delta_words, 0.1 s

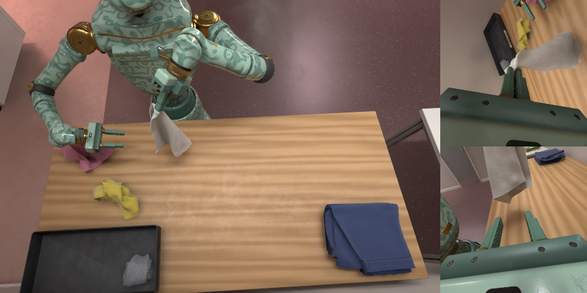R -404 920 389, 95 30 5, 6 -1 -100, 43. L -190 672 395, -51 71 -49, 50 71 50, 3. Base. Camera 1108, 0 93 36, 100 0 0

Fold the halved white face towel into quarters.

R right 4 up 2 away 2 tipright 2 L right 4 up 3 cw 5 close 3 B500500500
